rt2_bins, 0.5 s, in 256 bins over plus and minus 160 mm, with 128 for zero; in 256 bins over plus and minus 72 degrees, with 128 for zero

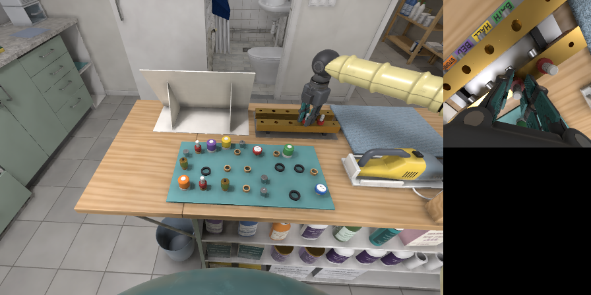R 814 -380 79, 0 -1 -100, -86 -51 1, 23. Base. Camera 131 -4 627, 70 -3 -72, -4 -100 0

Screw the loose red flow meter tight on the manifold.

0 128 128 128 128 128 31 255 128 128 128
